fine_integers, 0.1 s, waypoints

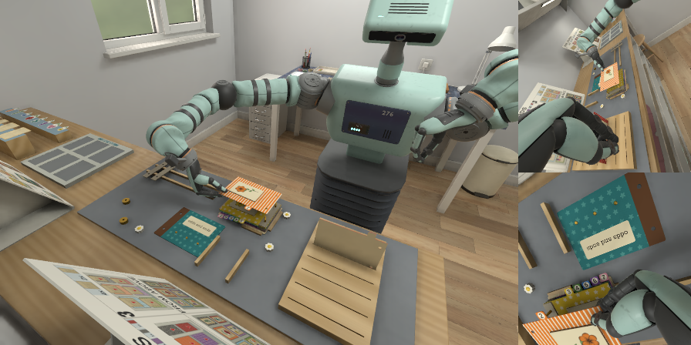R 566 -293 905, -31 92 -25, 11 -23 -97, 0, tips 13 35 103, 18 42 105, 5 43 105. L 384 126 1053, 0 0 -100, -54 84 0, 0, tips 12 -34 104, 18 -42 105, 4 -41 105. Base. Camera 979 37 1345, -72 -38 -58, -48 88 2
56628,-29297,90483,-18023,-3288,2091,0,1300,3527,10350,1760,4196,10511,513,4302,10501,38391,12601,105255,8742,-30137,-8,0,1233,-3430,10421,1796,-4199,10532,354,-4085,10486,0,0,0

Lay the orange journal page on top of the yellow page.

56517,-29274,90393,-18066,-3290,2104,35,1755,6621,8452,1531,2003,9178,391,3019,9717,38359,12605,105260,8875,-30102,72,0,1331,-3792,10301,1759,-3846,10426,361,-4013,10449,-2,-4,-2
